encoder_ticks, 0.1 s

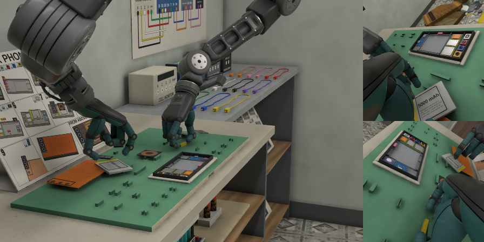R joints -8 56 -55 115 53 -33 -41, 188 -144 10, -5 1 -100, 16 99 0, 25, tips 17 19 106, 17 74 108, 6 44 74, -10 40 66. L joints 23 42 -68 105 74 -65 -77, 263 93 45, -1 2 -100, 56 83 1, 37, tips 15 -11 114, 15 -83 115, 7 -43 74, -10 -40 66. Torso joints 533. Base. Camera -337 1139 419, 37 -90 -24, -93 -38 -1
1955,2686,1427,3362,2650,1669,1577,25,17,19,106,17,74,108,6,44,74,-10,40,66,2305,2529,1273,3239,2891,1311,1169,37,15,-11,114,15,-83,115,7,-43,74,-10,-40,66,533,0,0,2048

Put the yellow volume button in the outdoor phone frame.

1956,2688,1427,3362,2653,1671,1575,25,17,19,106,17,74,108,6,44,74,-10,40,65,2305,2529,1273,3239,2891,1311,1169,37,15,-11,114,15,-82,115,7,-43,74,-10,-40,66,533,0,0,2048
